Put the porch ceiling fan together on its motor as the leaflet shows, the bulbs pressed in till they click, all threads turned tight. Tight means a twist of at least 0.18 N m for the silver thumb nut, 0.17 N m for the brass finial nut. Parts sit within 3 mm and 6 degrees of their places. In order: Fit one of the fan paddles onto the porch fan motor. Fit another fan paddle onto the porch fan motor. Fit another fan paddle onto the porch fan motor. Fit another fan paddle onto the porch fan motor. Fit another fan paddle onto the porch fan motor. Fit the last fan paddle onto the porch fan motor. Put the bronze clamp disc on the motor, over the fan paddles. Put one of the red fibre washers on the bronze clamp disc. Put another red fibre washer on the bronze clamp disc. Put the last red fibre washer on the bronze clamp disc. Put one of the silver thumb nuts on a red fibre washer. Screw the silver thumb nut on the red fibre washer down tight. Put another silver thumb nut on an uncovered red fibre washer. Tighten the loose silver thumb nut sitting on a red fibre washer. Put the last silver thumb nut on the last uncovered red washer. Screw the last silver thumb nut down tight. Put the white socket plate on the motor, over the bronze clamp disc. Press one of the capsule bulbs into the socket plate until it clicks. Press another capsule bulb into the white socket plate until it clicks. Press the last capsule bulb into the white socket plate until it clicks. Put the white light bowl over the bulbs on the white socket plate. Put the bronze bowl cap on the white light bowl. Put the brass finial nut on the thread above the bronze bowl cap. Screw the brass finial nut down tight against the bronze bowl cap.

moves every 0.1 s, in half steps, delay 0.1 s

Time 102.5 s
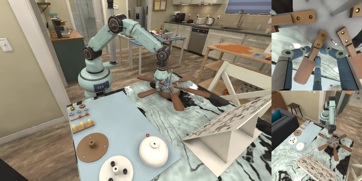C535 R543627432500600500542500409030t500471646i518510645m485512645e473527467

R504498501500494500500i502501501m494501502
R502496501500496502500m494501502
R502496501
R500490500m496501501
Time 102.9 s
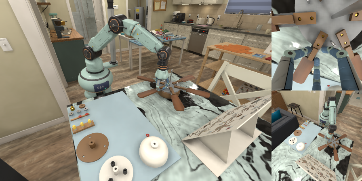C535 R543627432500600500546500411033t500475647i521512647m479512646e473528467

R500484500
R500478500m500501500
R500474500m502500500
R500468500m503500499
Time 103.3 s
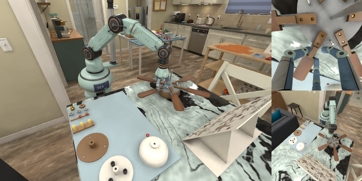C535 R543623432499600500546500411035t500475647i521512647m475513647e472527468

R500464500
R500468502
R500474502
R500484500
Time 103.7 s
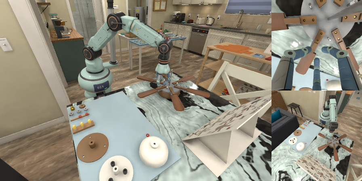C535 R543616432500600500546500411034t500475647i521512647m478513646e471524469

hold
hold
hold
R500482500t500495500i505503500m496502500
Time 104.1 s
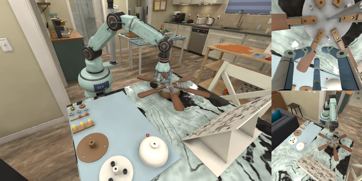C535 R543614432499600500546500411034t500475647i521512647m478513646e470524469

R500458498500502500500
R490430494500508498500
R479410489500518500500
R461404477500534500500
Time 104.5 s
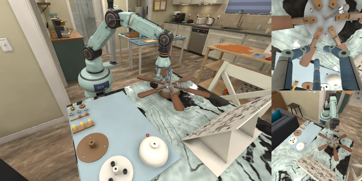C535 R542603431500600500542500409043t500470647i525515647m475515646e468521470

R444410465500548500500
R429418456502562500500
R419426450502570500500
R414428448500572502500
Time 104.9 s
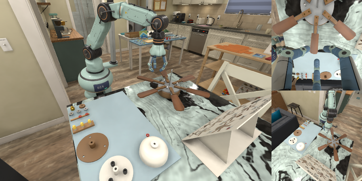C535 R529583423501600500502500400044t500470647i526515647m474515646e458512470

R415428450500572502500
R417428449500574502500
R419430450500572502500
R431440458500560502500
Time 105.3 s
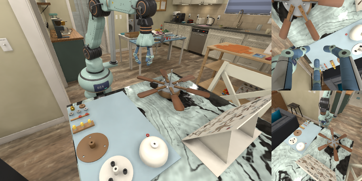C535 R510567412501600500449500414044t500470647i526515647m474515646e446506470

R446454468500546502500
R471478483500526502500
hold
R500500500
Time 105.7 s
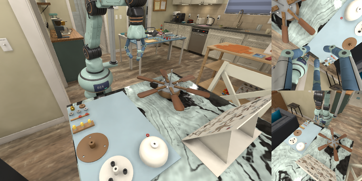C535 R500559406500600500426501433044t500470647i526515647m474515646e441504469

hold
hold
B499498500
B498494501
B498490502
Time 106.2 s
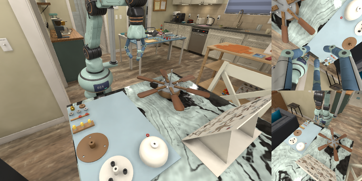C535 R500559406500600500426500432044t500470647i526515647m474515646e441504469

B497486503
R500500498 B495482504
B494479504
B493476505
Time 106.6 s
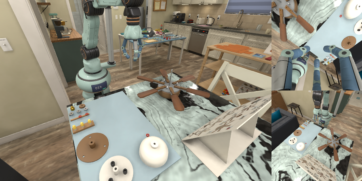C535 R496559405500600500427500432044t500470647i526515647m474515646e435504467

B493473505
B492470506
B491468506
B491467507
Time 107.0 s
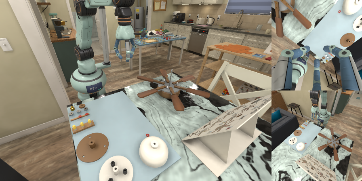C535 R486559403500600500428500431044t500470647i526515647m474515646e424504464

B490464507
B490463508
B490462508
B490462508
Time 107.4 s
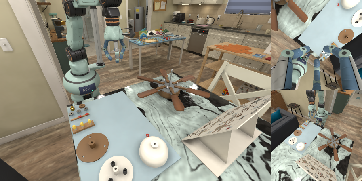C535 R472559399500600500430500429044t500470647i526515647m474515646e410504459

B490463507
B490463507
B490464507
B490465507
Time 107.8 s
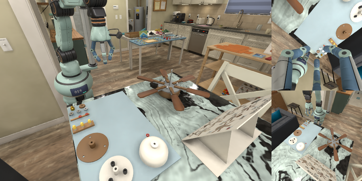C535 R458559395500600500431500427044t500470647i526515647m474515646e395504453

B491467507
B492469506
B493471506
B493474505
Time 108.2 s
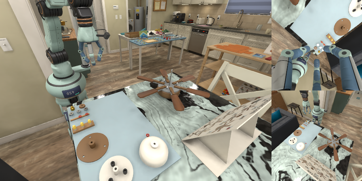C535 R446559391500600500433500426044t500470647i526515647m474515646e381504448

B494478505
B494481504
B495484503
B497488502
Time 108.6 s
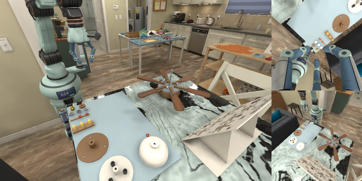C535 R437559388500600500434500425044t500470647i526515647m474515646e372504444

B498492502
hold
B500498501
B501495501
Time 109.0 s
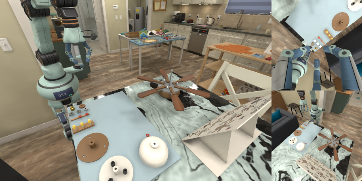C535 R434559387500600500434500425044t500470647i526515647m474515646e368504443

B503491503
B504486506
B505481508
B506477509
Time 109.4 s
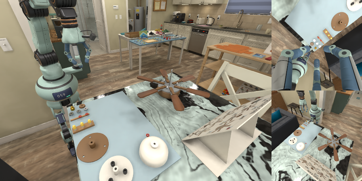C535 R433559385500600500435500424044t500470647i526515647m474515646e367504440

B507474510
B508471511
B509468512
B510466513
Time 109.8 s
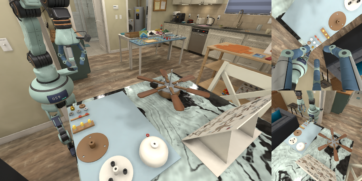C535 R429559379500600500437500422044t500470647i526515647m474515646e361504431

B510465514
B510464515
B510463515
B510463514
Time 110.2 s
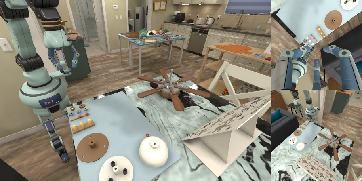C535 R424559369500600500441500419044t500470647i526515647m474515646e354504419

B510464513
B510466513
B510468513
B509471512
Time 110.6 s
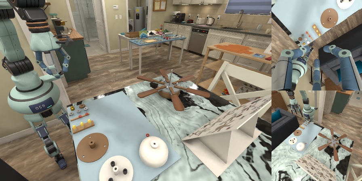C535 R419559359500600500444500417044t500470647i526515647m474515646e347504406

B507473511
B506477509
B505481508
B504485506
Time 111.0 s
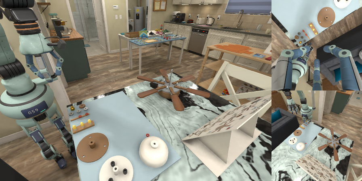C535 R416559352500600500447500415044t500470647i526515647m474515646e342504396

B503489504
B502494502
B503497501
B512496503
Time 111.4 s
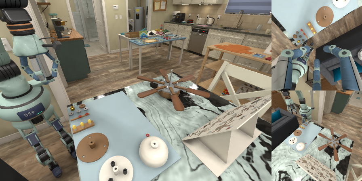C535 R414559349500600500448500414044t500470647i526515647m474515646e340504392

B522492505
B526491506
B519493504
hold
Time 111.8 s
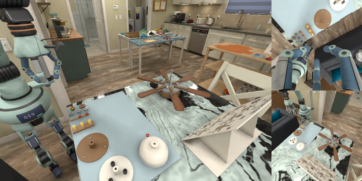C535 R420559343500600500449500414044t500470647i526515647m474515646e344504386

hold
hold
hold
hold
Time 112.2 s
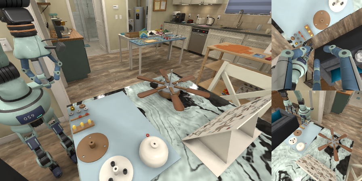C535 R420559343500600500450500414044t500470647i526515647m474515646e345504384

hold
hold
R512526497
R524554490
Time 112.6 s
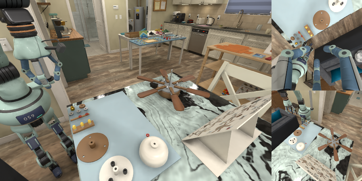C535 R421559342500600500450500414044t500470647i526515647m474515646e345504384

R535578485
R543594483
R546600484
R546600484500498498500
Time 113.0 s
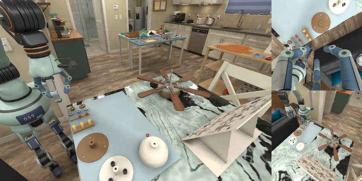C535 R428575339499600500450500414044t500470647i526515647m474515646e352509380

R545602482
R545600482
R543598483
R542598485
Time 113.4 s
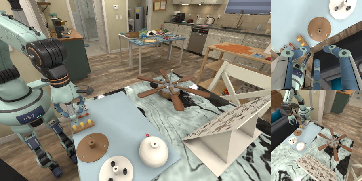C535 R438598335499600501450500413044t500470647i526515647m474515646e363520375

R534594487
R524588490
R513572495
R504550499
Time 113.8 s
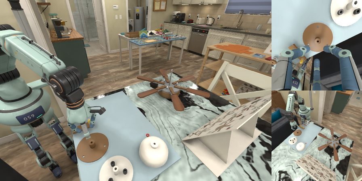C535 R445618332499600501450500413044t500470647i526515647m474515646e372532371

R500526500
hold
hold
hold
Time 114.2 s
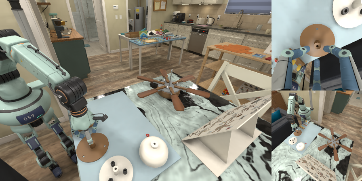C535 R446625332500600500450500413044t500470647i526515647m474515646e373535370

R501520498500498500500
R503542497
R503548497
R501542498
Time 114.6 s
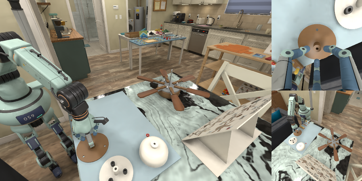C535 R446631332500600500451500413044t500470647i526515647m474515646e374537370

R498534500
R500524500
R500512500
hold
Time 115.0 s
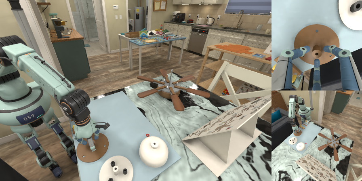C535 R446638332500600500451500413044t500470647i526515647m474515646e376540369

hold
Rt500506500i495497500m505497500
Rt500512500i490494500m510494500
Rt500512500i490494500m510494500
Rt500511500i490494500m510494500
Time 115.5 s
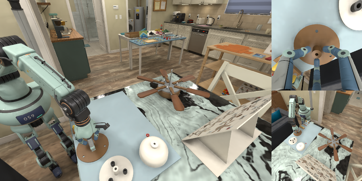C535 R446638332500600500451500413034t500475647i522513647m478513647e376540369

Rt500504498i495497497m504497498
Rt500510494i487492492m511493493
R500502500t500514492i482489488m516491489
Rt500511494i486492492m512493493
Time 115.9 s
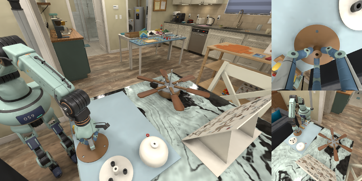C535 R446638332500600500451500413023t500480647i518510647m483509646e376540369

Rt500510495
Ri487491493m511494494
hold
hold
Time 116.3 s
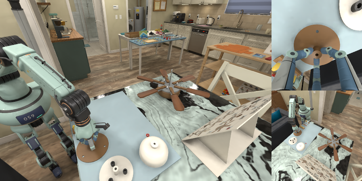C535 R446638332500600500451500413023t500481646i517511646m484509646e376541369

R500488500
R500472502
R496444507500498500500
R492418517500496500500
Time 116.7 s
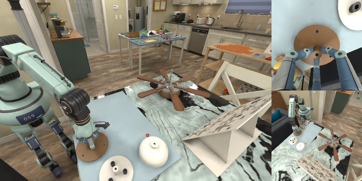C535 R446635332500600500451500413023t500481646i517510646m484509646e375539369

R480406536500494500500t500512494i485490491m514494492
R470406553500490500500t500514493i483488490m516493491
R465406565500488500500t500515492i481487488m518491490
R461406574500486502500m517491490
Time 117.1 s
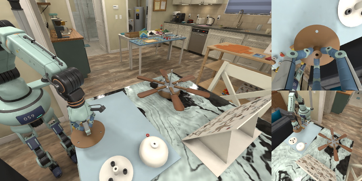C535 R442617339501600500456500410022t500481646i517510646m484509645e368525375

R459408574500486502500
R461408574500486502500
R461408574500486502500
R461408574502488501500
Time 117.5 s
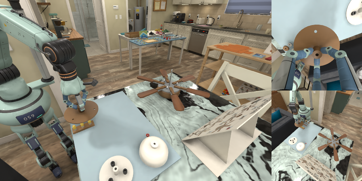C535 R434597355501600499465500406022t500481645i518510646m485510645e356510385

R461410574502488501500
R461408574500486502500
R461408574500486502500m515489491
R461412572502488501500
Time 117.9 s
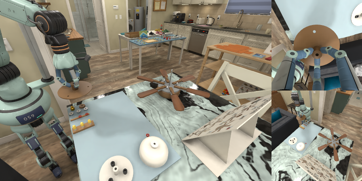C535 R425577371501600499475499403022t500481645i518509646m485510645e342500394

R466426562502490501500
R477442547500490502500
R488468526i480489488
hold
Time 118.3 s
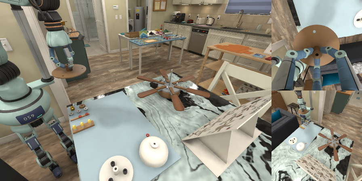C535 R418560384500600499483499401022t500481645i518509646m485510645e332495399

R500498500
hold
hold
B499502499
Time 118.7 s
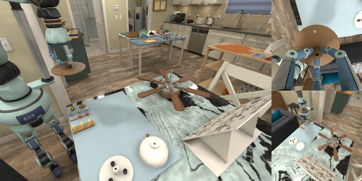C535 R417559385500600500484500401022t500481645i518509646m485510645e332495399

B497506498
B496511496
Ri479489487m514489491 B494516494
R503500503 B492520493
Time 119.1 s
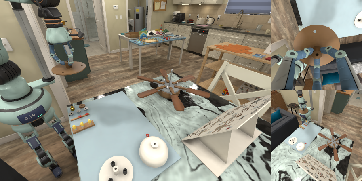C535 R418559387500600500483500401022t500481645i518509646m485510645e333495402

B491523491
B490526490
B488530489
B487532488
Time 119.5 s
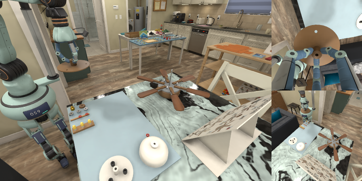C535 R421559394500600500480500402022t500481646i517510646m484508645e336495411

B487534487
Ri482488488m516491491 B486536487
B486537486
B486537486
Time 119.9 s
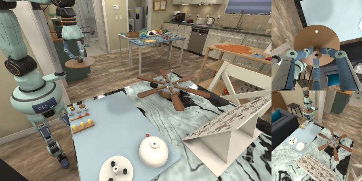C535 R426559405500600500477500403022t500481646i516510645m483508645e341495425

B486537486
B486536486
B486535487
B487534488
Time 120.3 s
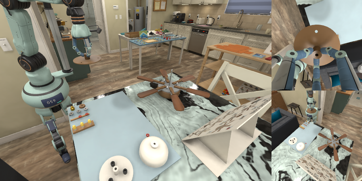C535 R431559417500600500472500404022t500481646i517510645m484508645e348495440

B488532488
Ri482487488m516492491 B489529489
B490525490
B491522492
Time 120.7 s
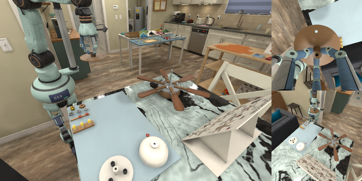C535 R437559427500600500469500405022t500481646i517510645m484509645e354495453

B492518493
B494514495
B496510496
Rm515489492 B498505498
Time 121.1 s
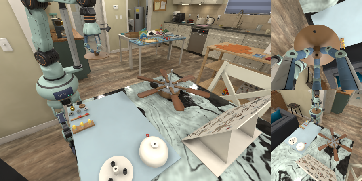C535 R439559433500600500467499406022t500481646i517509645m485510645e358495461

B500502499
B501503500
B502506499
B502509498
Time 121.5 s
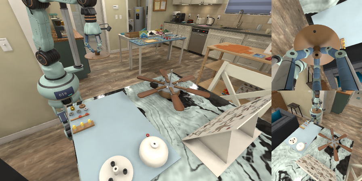C535 R440559433500600500466500406022t500481646i517509645m484509645e359495462

B503512497
Ri481489489m515489491 B504515497
B505518496
B505521495
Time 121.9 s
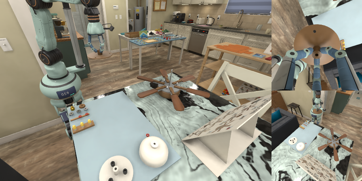C535 R444559435500600500466500406022t500481646i517509645m484509645e363495464

B506524494
B507526494
B507528494
B508530494
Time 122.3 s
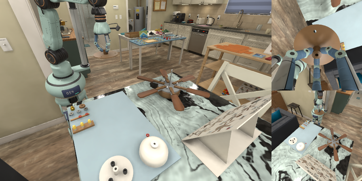C535 R453559438500600500464500407022t500481646i517509645m484509645e373495468

B508532493
B509534492
B509535492
B510536492
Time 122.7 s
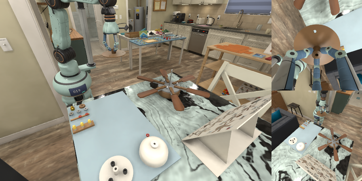C535 R466559441500600500462500407022t500481646i517509645m484509645e386495474

B510537492
B510538491
B510539491
B510539491
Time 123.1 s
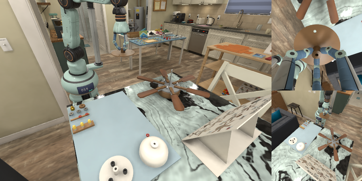C535 R480559445500600500460500408022t500481646i517509645m484509645e401495480

B510538492
B510538492
B510538492
B510537491
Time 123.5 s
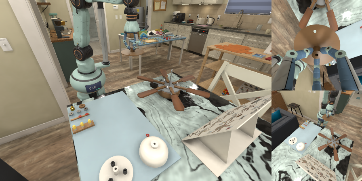C535 R495559449500600500457500410022t500481646i517509645m484509645e417495486

Rt501515493i481490489m515488491 B510536491
B509534492
B509533493
B508531493
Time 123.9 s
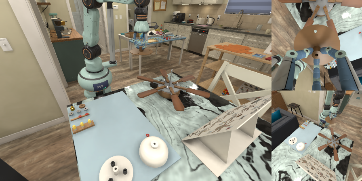C535 R510559452500600500455500411022t500481646i517510645m484508645e432495491

B507529494
Rt501515493i482488489m516491490 B507527494
B507524495
B506521495
